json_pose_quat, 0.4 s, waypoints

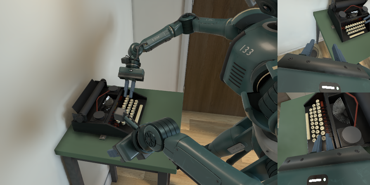R 519 -81 856, 2 72 -69, 100 0 2, 14. L 442 283 944, 60 -36 -71, -52 -85 -1, 60. Base. Camera 282 700 1444, 19 -79 -58, -98 -22 -3
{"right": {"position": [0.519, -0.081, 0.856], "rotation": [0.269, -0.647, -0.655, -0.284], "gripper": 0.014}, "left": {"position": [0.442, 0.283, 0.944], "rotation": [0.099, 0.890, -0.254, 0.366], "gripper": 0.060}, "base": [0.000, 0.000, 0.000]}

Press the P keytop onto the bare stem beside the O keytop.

{"right": {"position": [0.518, -0.082, 0.846], "rotation": [0.263, -0.652, -0.660, -0.263], "gripper": 0.000}, "left": {"position": [0.444, 0.282, 0.944], "rotation": [0.099, 0.890, -0.254, 0.365]}}
